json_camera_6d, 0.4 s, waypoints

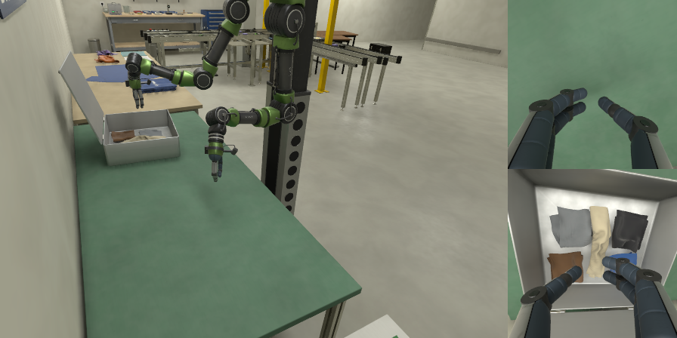R -628 -351 1706, 1 90 43, 52 36 -78, 29, tips 0 -24 146, 12 22 147, -12 22 147. L -153 28 1272, -4 86 51, -4 51 -86, 16, tips 0 17 146, 12 -16 147, -12 -16 147. Base. Camera 817, 4 -86 -51
{"right": {"position": [-0.628, -0.351, 1.706], "rotation": [0.856, -0.231, 0.462, 0.517, 0.361, -0.776], "gripper": 0.029, "thumb": [0.000, -0.024, 0.146], "index": [0.012, 0.022, 0.147], "middle": [-0.012, 0.022, 0.147]}, "left": {"position": [-0.153, 0.028, 1.272], "rotation": [0.998, 0.057, -0.011, -0.039, 0.507, -0.861], "gripper": 0.016, "thumb": [0.000, 0.017, 0.146], "index": [0.012, -0.016, 0.147], "middle": [-0.012, -0.016, 0.147]}, "base": [0.000, 0.000, 0.000]}

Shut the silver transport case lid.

{"right": {"position": [-0.646, -0.402, 1.626], "rotation": [0.687, -0.344, 0.640, 0.725, 0.379, -0.575], "gripper": 0.033, "thumb": [0.000, -0.026, 0.146], "index": [0.012, 0.025, 0.147], "middle": [-0.012, 0.025, 0.147]}, "left": {"position": [-0.153, 0.027, 1.273], "rotation": [0.998, 0.058, -0.011, -0.039, 0.507, -0.861], "gripper": 0.016, "thumb": [0.000, 0.017, 0.146], "index": [0.012, -0.016, 0.147], "middle": [-0.012, -0.016, 0.147]}, "base": [0.000, 0.000, 0.000]}
